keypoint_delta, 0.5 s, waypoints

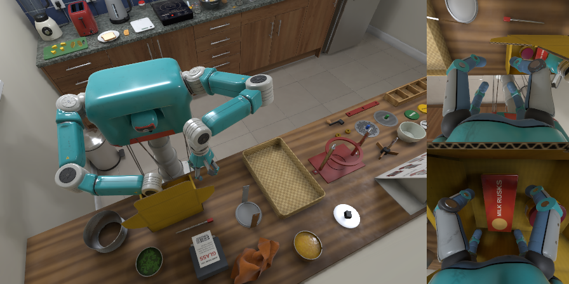R -290 966 377, -8 100 -3, 93 6 -36, 98, tips 0 -56 123, 63 0 123, 0 55 123, -56 0 123. L -83 757 440, 1 100 -6, -37 -5 -93, 56, tips 0 35 123, 34 0 123, 0 -34 123, -34 0 123. Base. Camera 1870, -5 80 60, 100 6 0

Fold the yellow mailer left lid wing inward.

R492415518495499502503500499t500500500i494500501m500500500r500500500 L500500500498500496502501505t500501500i501500500m500500501r499500500
